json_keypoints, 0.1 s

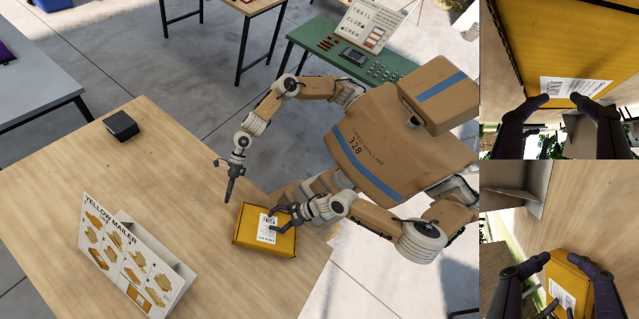R 650 -139 148, 46 53 -71, -47 -53 -71, 26, tips 0 -22 146, 0 20 147. L 519 14 97, 56 -27 -78, 49 87 5, 33, tips 0 26 147, 0 -24 147. Base. Camera 869 112 952, -36 -40 -84, -87 48 15
{"right": {"points": [594.0, -202.7, 232.4, 660.4, -126.5, 163.7, 639.1, -150.8, 131.3], "thumb": [0.0, -22.1, 145.7], "index": [0.0, 20.3, 146.7]}, "left": {"points": [451.6, 46.4, 190.8, 532.1, 36.7, 98.5, 506.4, -9.2, 96.0], "thumb": [0.0, 25.6, 146.5], "index": [0.0, -23.7, 146.8]}, "base": [0.0, 0.0, 0.000]}

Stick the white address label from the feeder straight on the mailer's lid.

{"right": {"points": [593.2, -202.1, 233.4, 665.1, -119.8, 173.1, 633.0, -156.5, 124.1], "thumb": [0.0, -33.4, 145.5], "index": [0.0, 32.9, 146.5]}, "left": {"points": [434.8, 60.3, 237.3, 515.4, 62.5, 140.2, 479.4, -7.5, 140.6], "thumb": [0.0, 35.5, 145.5], "index": [0.0, -36.7, 146.8]}, "base": [0.0, 0.1, 0.000]}
